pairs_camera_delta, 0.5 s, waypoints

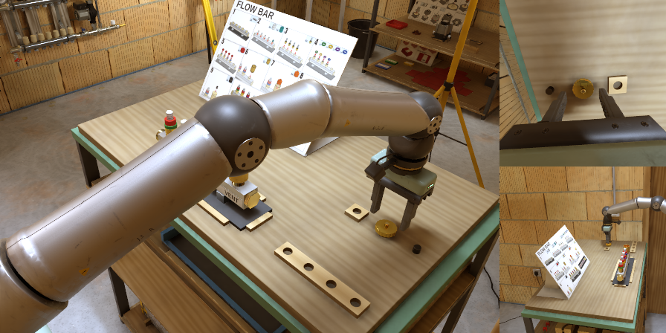R 274 94 885, -2 80 59, -68 -45 58, 56. Base. Camera 668, 2 -80 -59

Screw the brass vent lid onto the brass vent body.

position x=-1 y=+23 z=+18 rotation rx=-0.1 ry=+0.0 rz=+0.1 | base forward=+0 left=+0 turn_left=+0.0
